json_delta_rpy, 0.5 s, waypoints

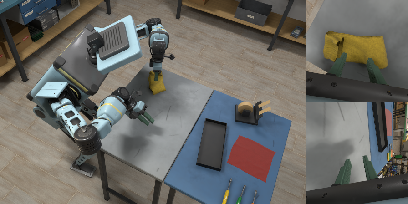R 517 -142 898, 77 0 -64, 64 0 77, 30. L 437 212 886, 0 -1 -100, 31 -95 1, 50. Base. Camera 757 -1000 2061, -17 64 -75, 94 32 6

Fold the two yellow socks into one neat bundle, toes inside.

{"right": {"position": {"x": 0.1, "y": 0.2, "z": 0.0}}, "left": {"position": {"x": -2.1, "y": 10.5, "z": -40.2}, "rotation": {"roll": 0.0, "pitch": 0.0, "yaw": -0.5}}, "base": {"forward": -0.1, "left": -0.1, "turn_left": 0.0}}
